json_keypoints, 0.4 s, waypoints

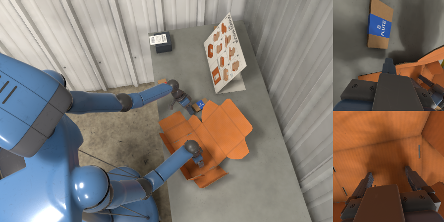R 557 -107 797, 16 0 -99, 4 -100 0, 93. L 673 153 820, 25 -51 -82, 3 -85 53, 0. Base. Camera 237 -561 2404, 17 44 -88, 88 -47 -6
{"right": {"points": [537.9, -107.0, 915.2, 554.4, -50.2, 796.5, 559.2, -162.9, 796.9]}, "left": {"points": [642.9, 213.7, 918.6, 673.6, 144.4, 825.0, 673.1, 161.3, 814.4]}, "base": [0.0, 0.0, 0.000]}

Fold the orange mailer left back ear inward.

{"right": {"points": [535.9, -104.5, 900.7, 551.9, -50.4, 780.6, 556.5, -163.7, 783.7]}, "left": {"points": [631.3, 176.5, 926.5, 663.4, 107.7, 833.1, 662.8, 124.7, 822.5]}, "base": [0.0, 0.1, 0.001]}
